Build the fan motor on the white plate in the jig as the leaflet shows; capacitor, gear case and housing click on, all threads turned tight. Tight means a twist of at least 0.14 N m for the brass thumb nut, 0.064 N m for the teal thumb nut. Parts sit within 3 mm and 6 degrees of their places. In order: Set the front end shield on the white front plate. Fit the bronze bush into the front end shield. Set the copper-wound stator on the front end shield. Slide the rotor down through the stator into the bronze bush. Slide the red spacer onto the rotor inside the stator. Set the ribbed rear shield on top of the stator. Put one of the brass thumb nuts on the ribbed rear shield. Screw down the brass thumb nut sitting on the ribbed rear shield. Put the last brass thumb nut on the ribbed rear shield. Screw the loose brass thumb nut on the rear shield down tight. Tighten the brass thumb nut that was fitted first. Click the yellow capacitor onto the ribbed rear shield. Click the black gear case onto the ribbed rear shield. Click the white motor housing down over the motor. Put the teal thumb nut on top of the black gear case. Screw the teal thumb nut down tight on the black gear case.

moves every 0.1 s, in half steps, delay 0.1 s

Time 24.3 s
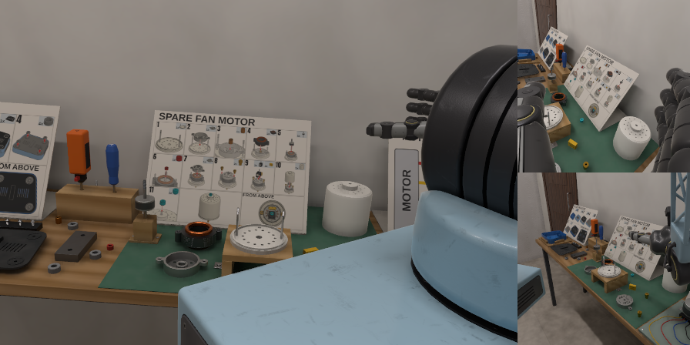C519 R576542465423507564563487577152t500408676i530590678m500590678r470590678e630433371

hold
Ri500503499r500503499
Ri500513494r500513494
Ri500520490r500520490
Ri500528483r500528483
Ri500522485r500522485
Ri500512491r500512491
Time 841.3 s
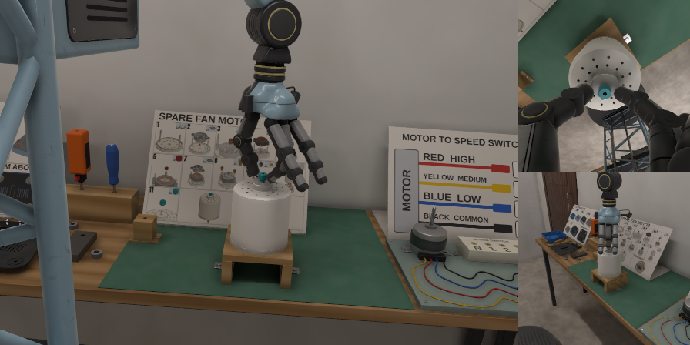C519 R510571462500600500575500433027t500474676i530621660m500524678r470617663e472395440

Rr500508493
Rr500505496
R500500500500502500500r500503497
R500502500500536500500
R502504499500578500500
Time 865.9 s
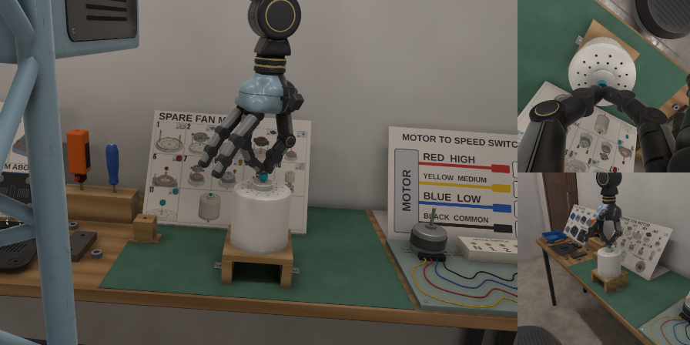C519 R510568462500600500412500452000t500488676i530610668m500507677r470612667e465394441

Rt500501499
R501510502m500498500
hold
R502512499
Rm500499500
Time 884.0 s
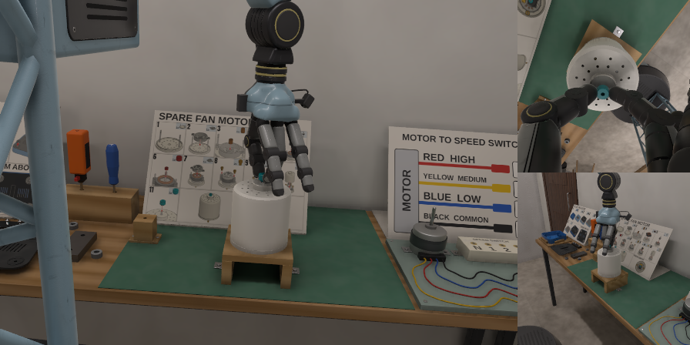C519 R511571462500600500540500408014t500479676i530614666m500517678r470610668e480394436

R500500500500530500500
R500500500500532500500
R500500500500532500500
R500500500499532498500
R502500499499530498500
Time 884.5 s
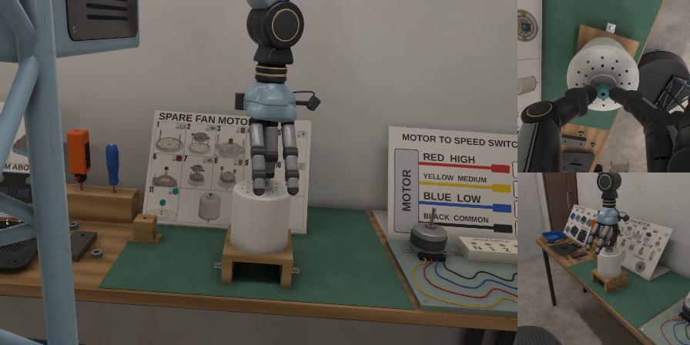C519 R511571462500600500512500401014t500479676i530614666m500517678r470610668e476395438

R500500500500530500500
R502500499500532500500
R500500500500532500500
R500500500500530500500
R500500500500530500500
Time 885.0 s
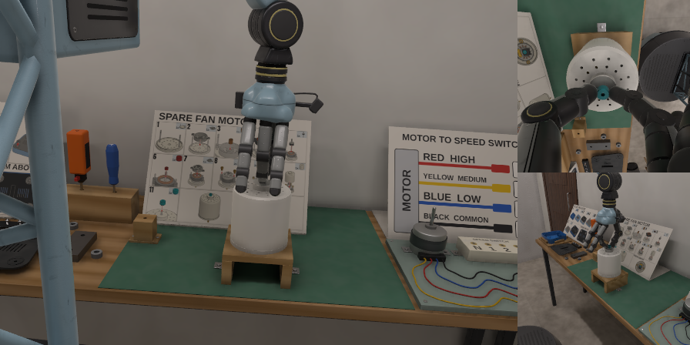C519 R511571462500600500483500402014t500480676i530614666m500517678r470610668e472396440

R500500500499532498500
R500498500499526498500
R498498501500514500500
hold
R502500499
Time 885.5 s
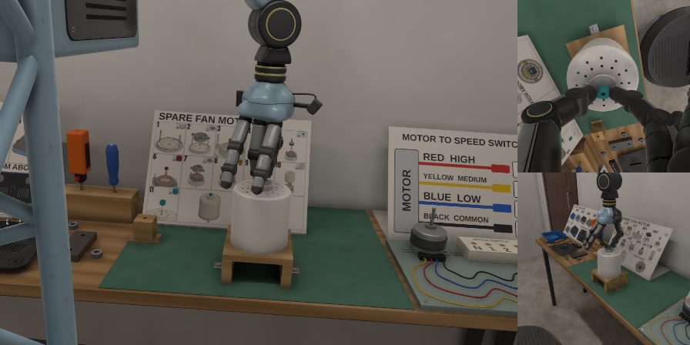C519 R510571462500600500462500407014t500480676i530614666m500517678r470610668e469396442

hold
R500500500502510499500
R500500500502538499500
R500500500499562498500
R500500500499572498500
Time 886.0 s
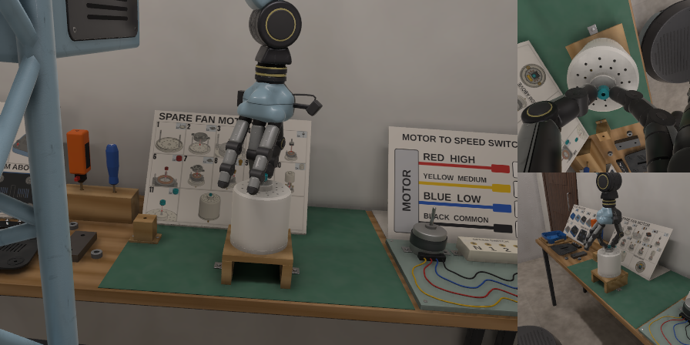C519 R511571461500600501447500415014t500480676i530614666m500517678r470610668e465398444

R500500500500572500500
R500500500500572500500
R500500500499572498500
R498500501499572498500
R500500500502570499500
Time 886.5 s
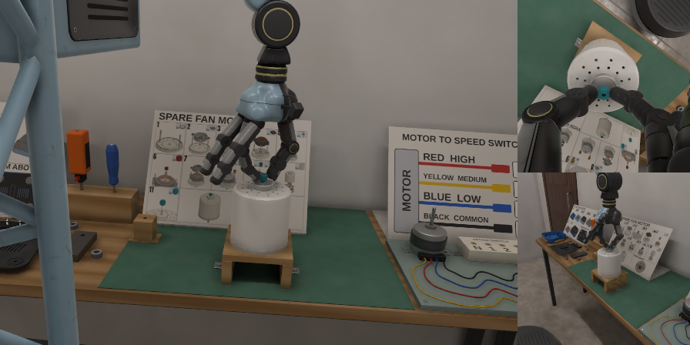C519 R510571462500600500406500467014t500480676i530614666m500517678r470610668e454402449

R503500500502570499500
R503500500500572500500
R500500500499572498500t500502499
R500500500499572498500
R500500500500570500500
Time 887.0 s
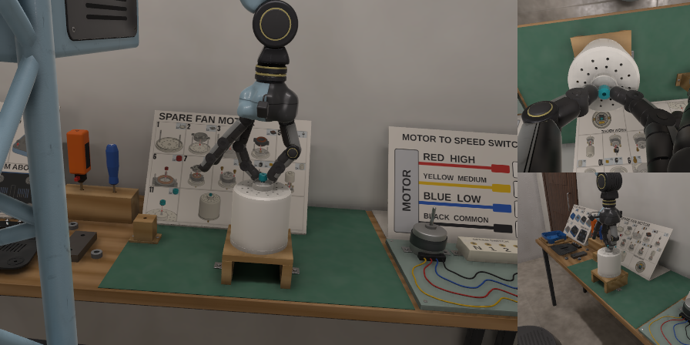C519 R510571462500600500405500532014t500480676i530614666m500518678r470610668e445407452

R500500500500570500500
R500500500500572500500m500495498
R500500500499572498500
R500500500500572497500
R500500500500572497500
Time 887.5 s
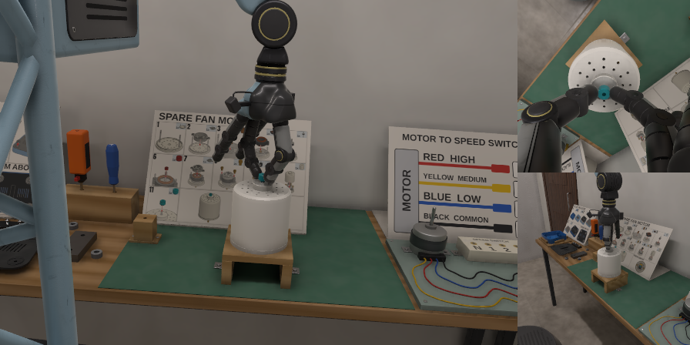C519 R510572462500600500445500584014t500480675i530614666m500517678r470610668e438412454

R502500499500572500500
R500500500500570500500
R500500500500570500500
R500500500500572500500
R500500500502572499500
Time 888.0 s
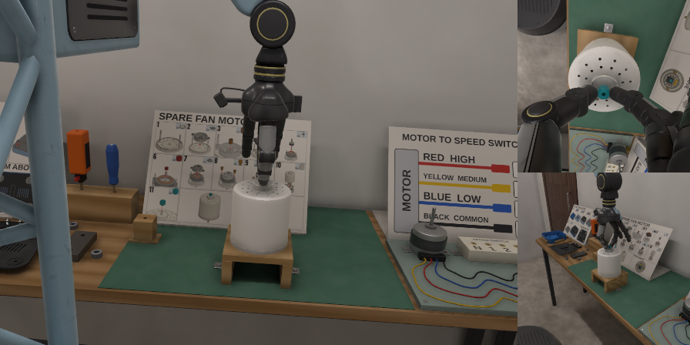C519 R510572462500600500501500600014t500480675i530614666m500518678r470610668e434415456

R500500500502572499500
R500500500500570500500
R500500500500550500500
R500500500500522500500
hold
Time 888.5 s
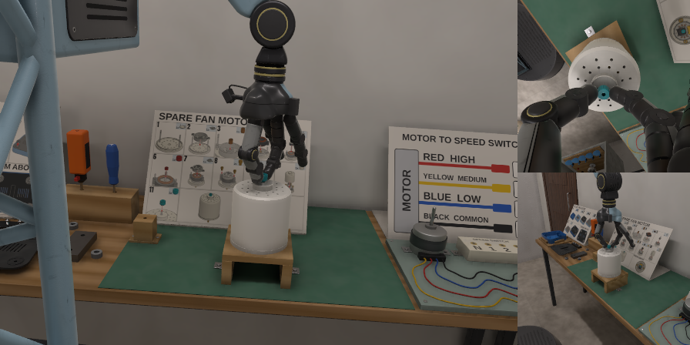C519 R510572462500600500560500580014t500480675i530614666m500517678r470610668e431419457

hold
Rt500501500m500497499e487510503
Rm500499500
Rt500499500m500501500
hold
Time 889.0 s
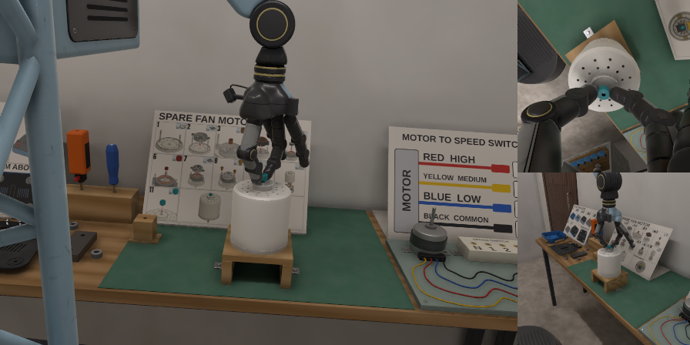C519 R510572462500600500560500580015t500480676i530614666m500518678r470610668e429420457

R502500499t500498500m500501500
Rm500501500
Rt500497500m500503500
Rt500498500m500502500
Ri500504497m500502500r500505496
Rt500499500i500507494r500510493
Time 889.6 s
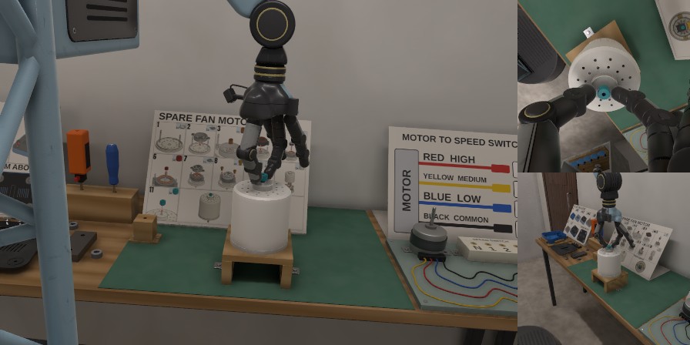C519 R510572462500600500560500580021t500477676i530614666m500521678r470610668e429420457

Ri500508493r500511492
Ri500507494r500509493
Ri500505496r500505495
Rr500504497
Ri500501499
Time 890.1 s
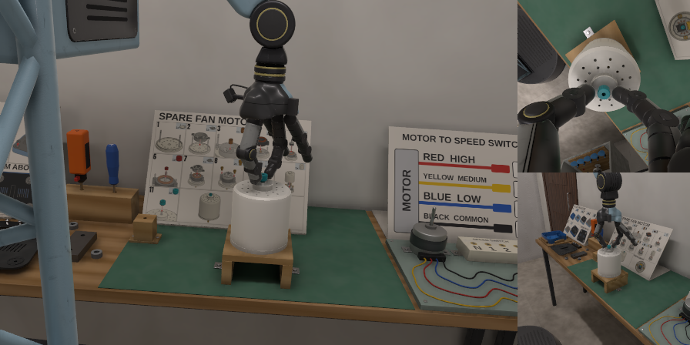C519 R510572462500600500560500580022t500476676i530624658m500522678r470622659e429420457

Rt500498500m500502500
hold
Rt500498500i500503497m500502500
hold
R500500500500490500500e510490497
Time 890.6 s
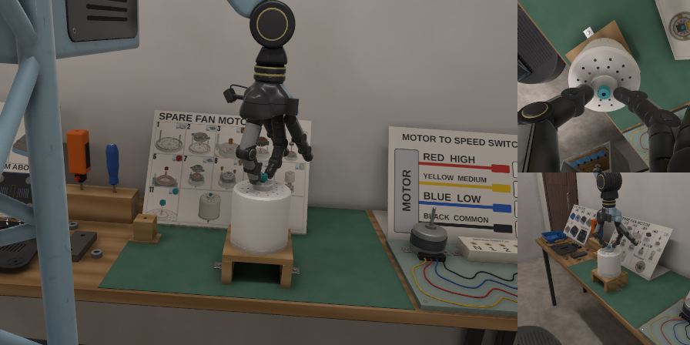C519 R510572462500600500560500580026t500474676i530622659m500524678r470624657e429420457

R502498499500460500500e525478493
R506498498498430501500
R504498499498418501500
R500500500498416501500
R500500500500416500500
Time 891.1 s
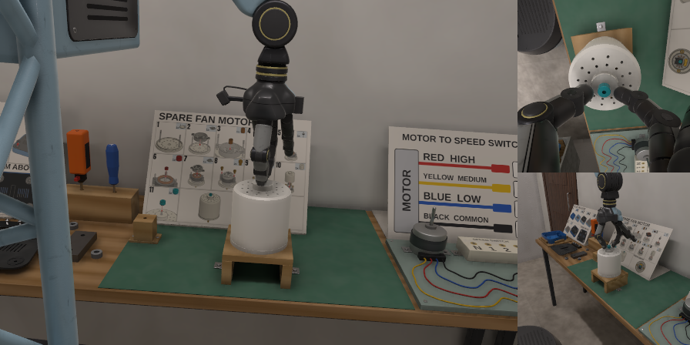C519 R510571462500600499506501600027t500474676i530623659m500524678r470624657e435415456

R502500499501414502500
R500500500501414502500
R500498500500414500500
R497500500500412500500
R500500500498412501500e531478488
